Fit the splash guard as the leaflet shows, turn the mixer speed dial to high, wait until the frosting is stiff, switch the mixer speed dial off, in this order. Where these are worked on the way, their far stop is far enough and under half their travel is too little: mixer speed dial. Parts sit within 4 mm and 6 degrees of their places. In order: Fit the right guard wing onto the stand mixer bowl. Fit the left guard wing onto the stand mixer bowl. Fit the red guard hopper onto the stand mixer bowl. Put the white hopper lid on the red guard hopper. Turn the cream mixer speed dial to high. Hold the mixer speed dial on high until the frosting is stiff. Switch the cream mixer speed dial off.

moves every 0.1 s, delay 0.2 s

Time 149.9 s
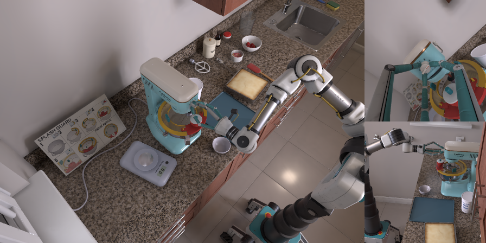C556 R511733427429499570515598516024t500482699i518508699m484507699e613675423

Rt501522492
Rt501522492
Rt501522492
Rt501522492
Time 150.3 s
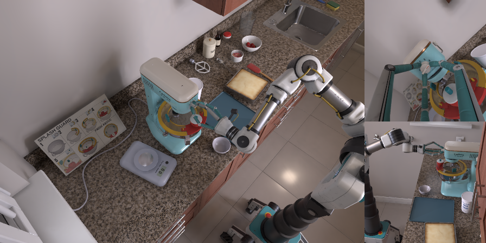C556 R511733427429499570515598516024t500482699i518508699m484507699e613675423

Rt501522492
Rt501522492
Rt501522492
Rt501522492
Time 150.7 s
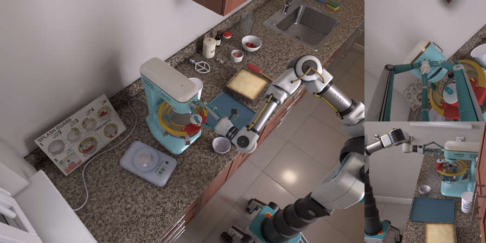C556 R511733427429499570515598516024t500482699i518508699m484507699e613675423

Rt501522492
Rt501522492
Rt501522492
Rt501522492
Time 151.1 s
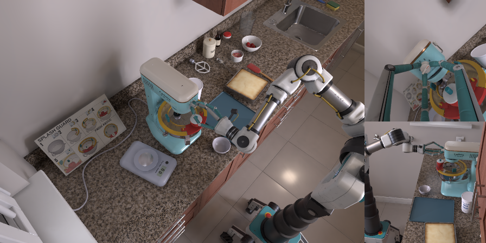C556 R511733427429499570515598516024t500482699i518508699m484507699e613675423

Rt501522492
Rt501522492
Rt501522492
Rt501522492
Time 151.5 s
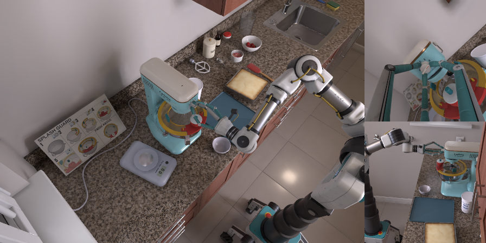C556 R511733427429499570515598516024t500482699i518508699m484507699e613675423

Rt501522492
Rt501522492
Rt501522492
Rt501522492
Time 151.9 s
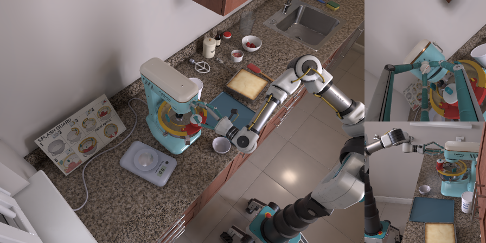C556 R511733427429499570515598516024t500482699i518508699m484507699e613675423

Rt501522492
Rt501522492
Rt501522492
Rt501522492
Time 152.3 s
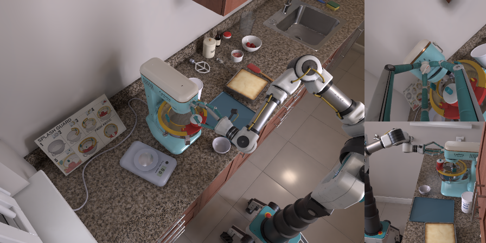C556 R511733427429499570515598516024t500482699i518508699m484507699e613675423

Rt501522492
Rt501522492
Rt501522492
Rt501522492
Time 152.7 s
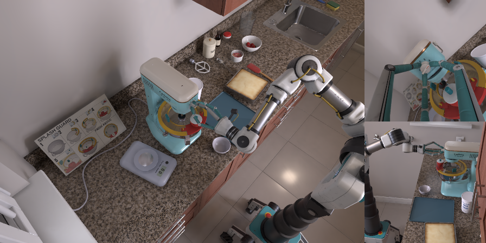C556 R511733427429499570515598516024t500482699i518508699m484507699e613675423

Rt501522492
Rt501522492
Rt501522492
Rt501522492
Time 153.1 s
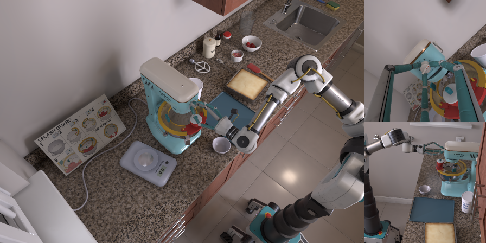C556 R511733427429499570515598516024t500482699i518508699m484507699e613675423

Rt501522492
Rt501522492
Rt501522492
Rt501522492
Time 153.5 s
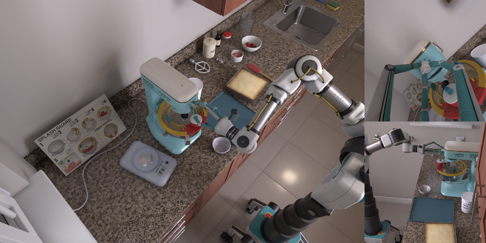C556 R511733427429499570515598516024t500482699i518508699m484507699e613675423

Rt501522492
Rt501522492
Rt501522492
Rt501522492
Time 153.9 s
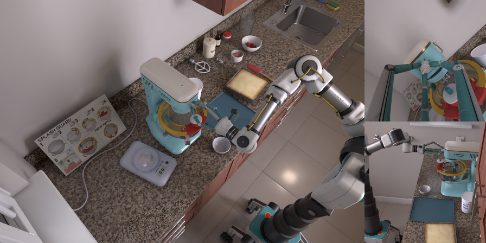C556 R511733427429499570515598516024t500482699i518508699m484507699e613675423

Rt501522492
Rt501522492
Rt501522492
Rt501522492
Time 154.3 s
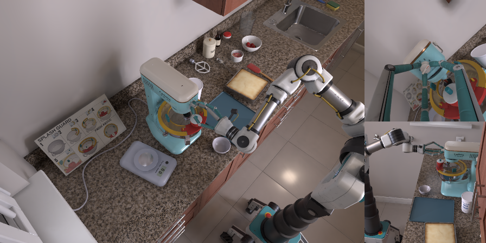C556 R511733427429499570515598516024t500482699i518508699m484507699e613675423

Rt501522492
Rt501522492
Rt501522492
Rt501522492
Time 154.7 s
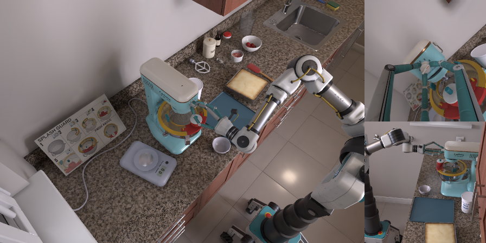C556 R511733427429499570515598516024t500482699i518508699m484507699e613675423

Rt501522492
Rt501522492
Rt501522492
Rt501522492
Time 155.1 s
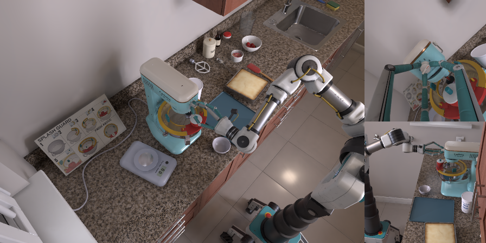C556 R511733427429499570515598516024t500482699i518508699m484507699e613675423

Rt501522492
Rt501522492
Rt501522492
Rt501522492
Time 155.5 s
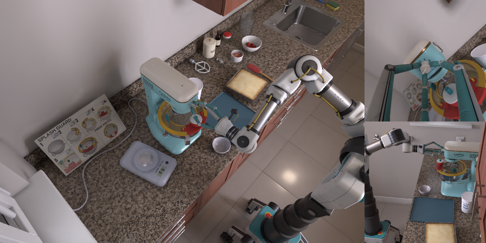C556 R511733427429499570515598516024t500482699i518508699m484507699e613675423

Rt501522492
Rt501522492
Rt501522492
Rt501522492
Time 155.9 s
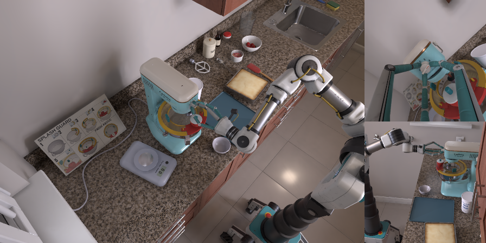C556 R511733427429499570515598516024t500482699i518508699m484507699e613675423

Rt501522492
Rt501522492
Rt501522492
Rt501522492
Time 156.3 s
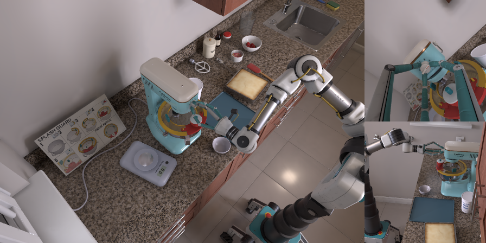C556 R511733427429499570515598516024t500482699i518508699m484507699e613675423

Rt501522492
Rt501522492
Rt501522492
Rt501522492
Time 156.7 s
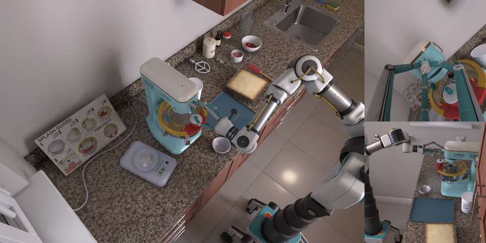C556 R511733427429499570515598516024t500482699i518508699m484507699e613675423

Rt501522492
Rt501522492
Rt501522492
Rt501522492
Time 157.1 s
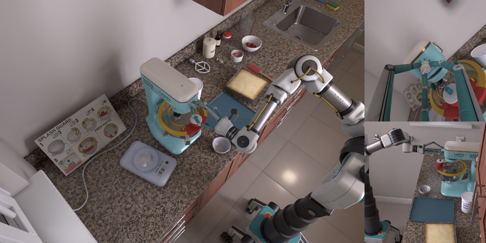C556 R511733427429499570515598516024t500482699i518508699m484507699e613675423

Rt501522492
Rt501522492
Rt501522492
Rt501522492
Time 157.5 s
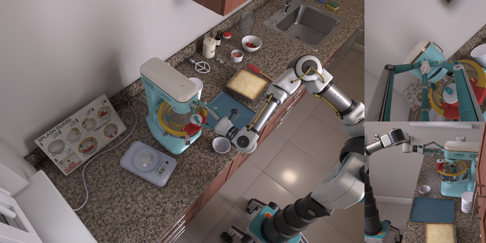C556 R511733427429499570515598516024t500482699i518508699m484507699e613675423

Rt501522492
Rt501522492
Rt501522492
Rt501522492
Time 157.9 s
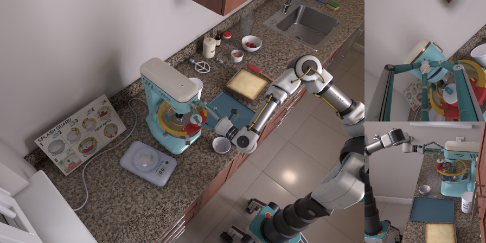C556 R511733427429499570515598516024t500482699i518508699m484507699e613675423

Rt501522492
Rt501522492
Rt501522492
Rt501522492m512488495
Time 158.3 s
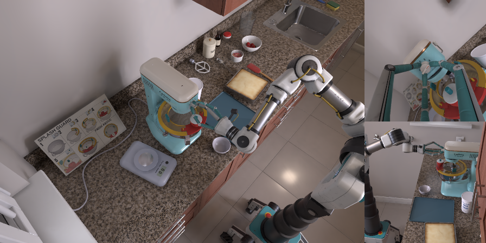C556 R511733427429499570515598516024t500482699i518508699m484507699e613675423

Rt501522492
Rt501522492
Rt501522492
Rt501522492
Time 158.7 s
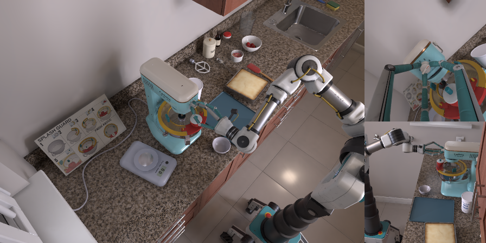C556 R512733427429499570515598516024t500482699i518508699m484507699e613675423

Rt501522492
Rt501522492
Rt501522492
Rt501522492
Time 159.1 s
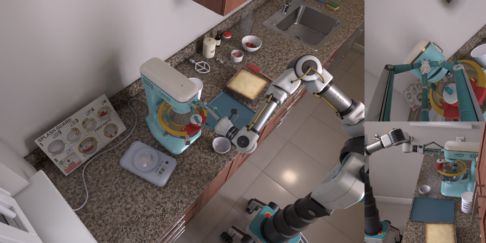C556 R512733427429499570515598516024t500482699i518508699m484507699e613675423

Rt501522492
Rt501522492
Rt501522492
Rt501522492
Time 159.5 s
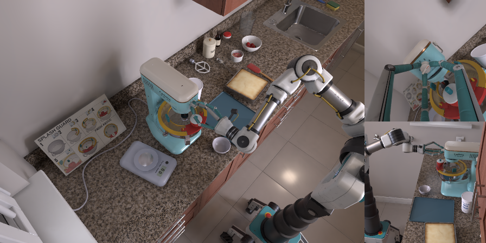C556 R512733427429499570515598516024t500482699i518508699m484507699e613675423

Rt501522492
Rt501522492
Rt501522492
Rt501522492
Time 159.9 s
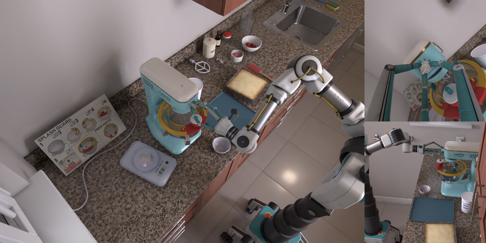C556 R512733427429499570515598516024t500482699i518508699m484507699e613675423

Rt501522492
Rt501522492
Rt501522492
Rt501522492
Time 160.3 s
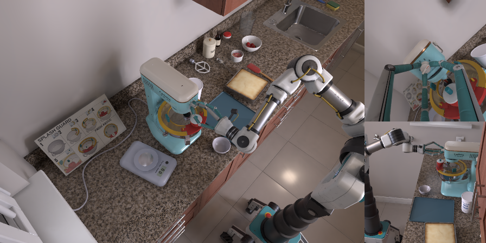C556 R512733427429499570515598516024t500482699i518508699m484507699e613675423

Rt501522492
Rt501522492
Rt501522492
Rt501522492
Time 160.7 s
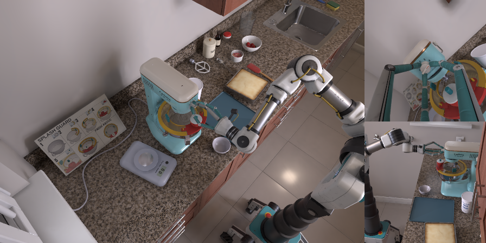C556 R512733427429499570515598516024t500482699i518508699m484507699e613675423

Rt501522492
Rt501522492
Rt501522492
Rt501522492
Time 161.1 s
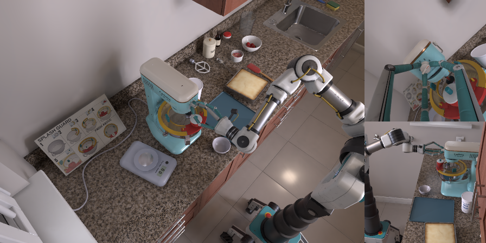C556 R512733427429499570515598516024t500482699i518508699m484507699e613675423

Rt501522492
Rt501522492
Rt501522492
Rt501522492
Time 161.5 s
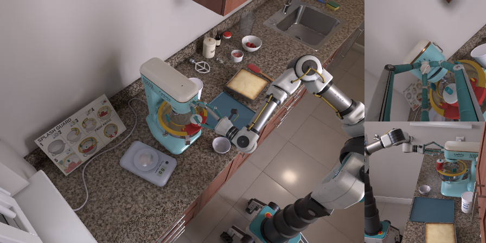C556 R512733427429499570515598516024t500482699i518508699m484507699e613675423

Rt501522492
Rt501522492
Rt501522492
Rt501522492
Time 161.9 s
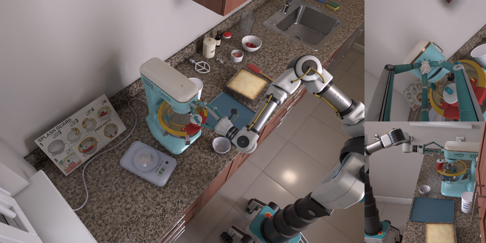C556 R512733427429499570515598516024t500482699i518508699m484507699e613675423

Rt501522492
Rt501522492
Rt501522492
Rt501522492
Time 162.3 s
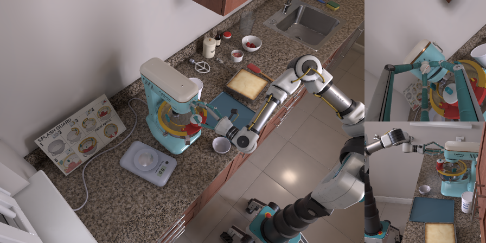C556 R512733427429499570515598516024t500482699i518508699m484507699e613675423

Rt501522492
Rt501522492
Rt501522492
Rt501522492
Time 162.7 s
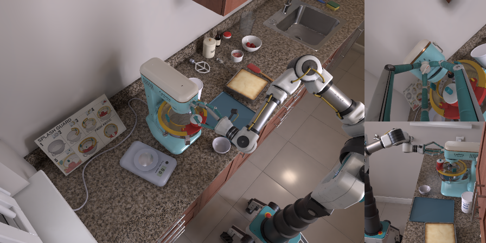C556 R512733427429499570515598516024t500482699i518508699m484507699e613675423

Rt501522492
Rt501522492
Rt501522492
Rt501522492
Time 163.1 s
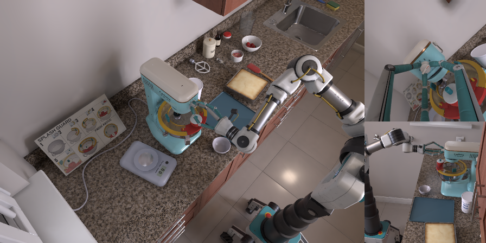C556 R512733427429499570515598516024t500482699i518508699m484507699e613675423

Rt501522492
Rt501522492
Rt501522492
Rt501522492
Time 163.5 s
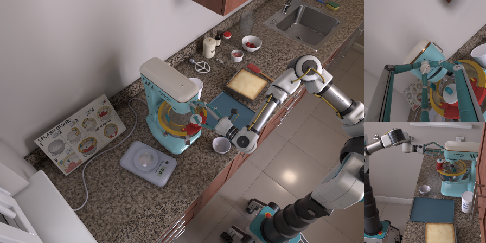C556 R512733427429499570515598516024t500482699i518508699m484507699e613675423

Rt501522492
Rt501522492
Rt501522492
Rt501522492
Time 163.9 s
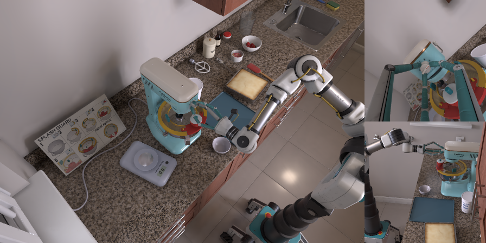C556 R512733427429499570515598516024t500482699i518508699m484507699e613675423

Rt501522492
Rt501522492
Rt501522492
Rt501522492
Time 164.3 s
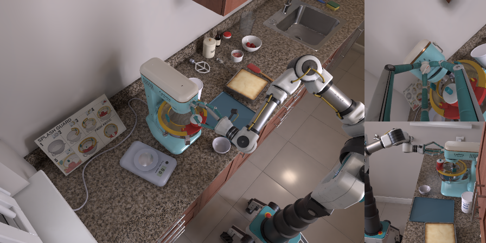C556 R512733427429499570515598516024t500482699i518508699m484507699e613675423

Rt501522492
Rt501522492
Rt501522492
Rt501522492
